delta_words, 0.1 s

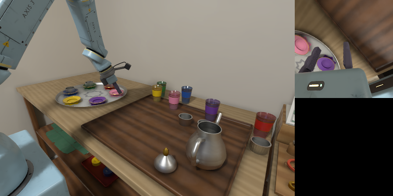R -133 247 679, 41 90 15, 34 0 -94, 64. Base. Camera 346, 0 39 92, 100 0 0

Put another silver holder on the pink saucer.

R right 48 near 28 cw 3 B500500500
